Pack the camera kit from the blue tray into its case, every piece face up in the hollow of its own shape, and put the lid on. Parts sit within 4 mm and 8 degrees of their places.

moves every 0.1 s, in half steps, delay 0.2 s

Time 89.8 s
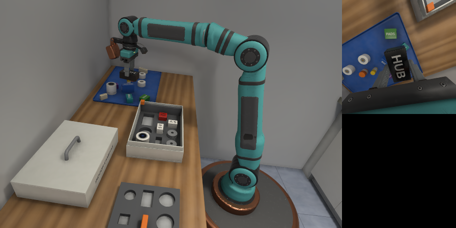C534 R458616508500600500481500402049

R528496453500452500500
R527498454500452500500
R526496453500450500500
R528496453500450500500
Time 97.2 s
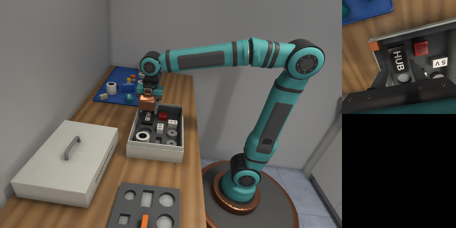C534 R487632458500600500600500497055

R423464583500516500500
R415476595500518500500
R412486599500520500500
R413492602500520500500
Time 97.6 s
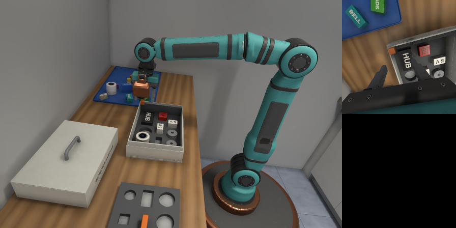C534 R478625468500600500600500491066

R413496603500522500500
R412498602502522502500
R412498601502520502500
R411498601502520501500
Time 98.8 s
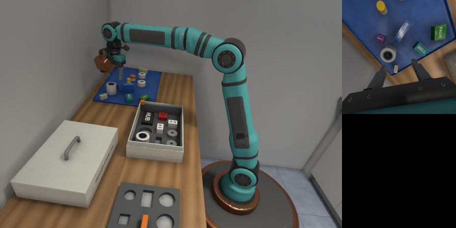C534 R433627518500600500591500458066

R496518506500500500500
hold
hold
hold
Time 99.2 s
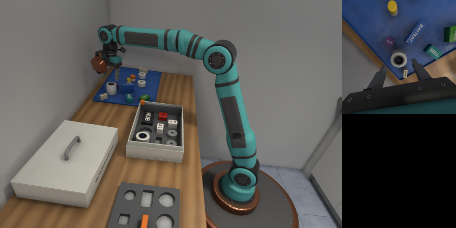C534 R431631521500600500591500457066

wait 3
R501498497
hold
hold
R501496497
hold
hold
R502500499
R502510499
R499522498
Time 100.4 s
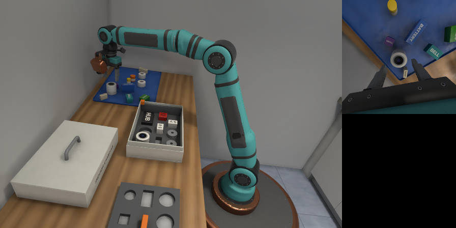C534 R430631521500600500591500458066

R499530498
R499534498
R502534499
R502530499
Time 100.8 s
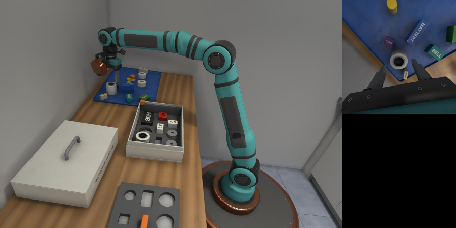C534 R430635521500600500591500458066

R502528499
R502522499
R502514499
hold
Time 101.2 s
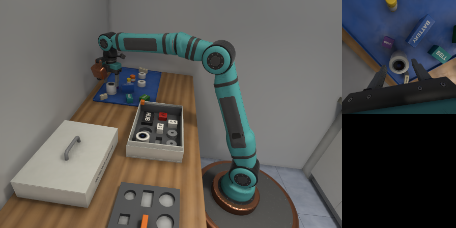C534 R430641521500600500591500458066

hold
R501498497500500500482
hold
hold
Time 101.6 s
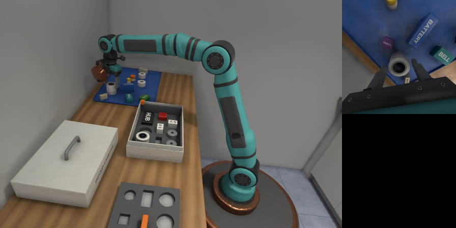C534 R430642521500600500591500458064

hold
R502498499501500502494
hold
hold
R502498499500500500500
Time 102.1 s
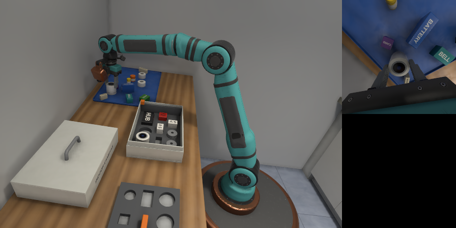C534 R430642521500600500591500458053

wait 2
R502484499
R501468497
R504438494500504500500
R507412488500508500500
R517390474500516500500
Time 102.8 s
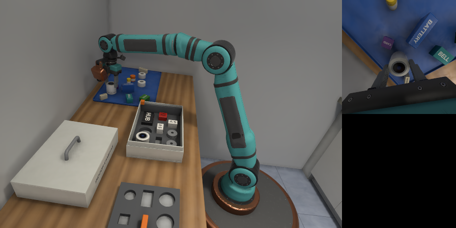C534 R430640521500600500591500457053

R529384459500522500500
R544390437500528500500
R555408418500530500500
R564430402500530500500
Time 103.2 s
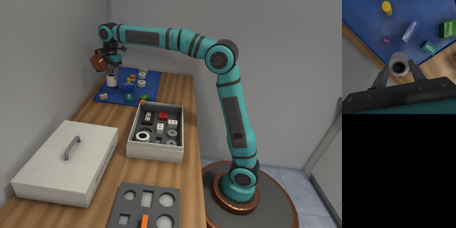C534 R433623517500600500586500449053

R571450391500530500500
R575470386500530500500
R577484383500530500500
R577492383500530500500
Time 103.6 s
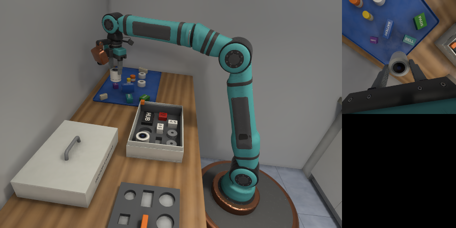C534 R443612501500600500576500435053

R578496382500530500500
R578496384500530500500
R579498383499530502500
R579498384497530500500
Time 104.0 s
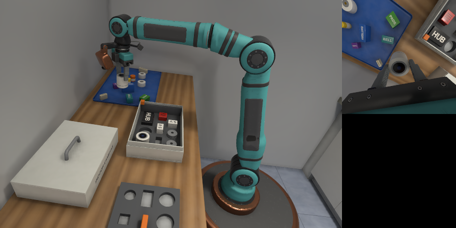C534 R456611482500600501564501423053

R578498384497530500500
R578498384498530499500
R578500384500530500500
R579504383500530500500
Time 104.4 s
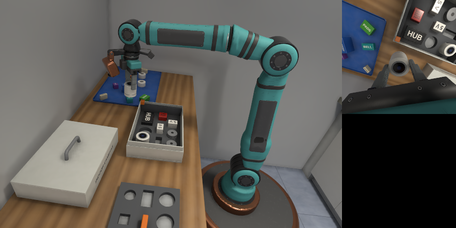C534 R468611462500600500549501413053

R577508386500528500500
R569518399498520499500
R557526417498512499500
R537532447
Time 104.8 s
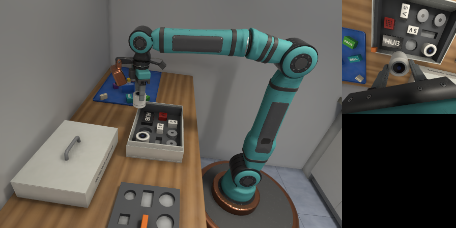C534 R481613443500600501534501406053

R520530473
R507520492
hold
hold
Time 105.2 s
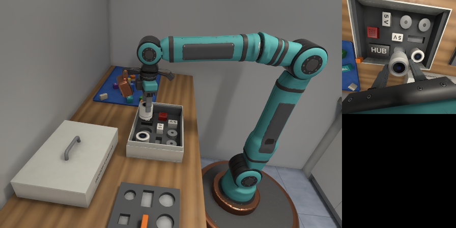C534 R487618435500600500531500405053

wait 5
R501498503
hold
hold
hold
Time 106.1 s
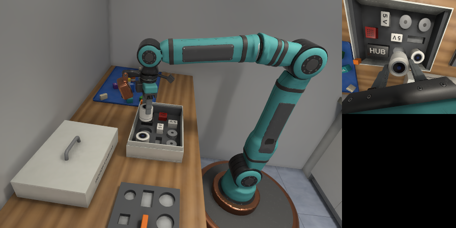C534 R487619435500600500531500405053

R504510499
R504528499
R504556499
R504576501
R502578501
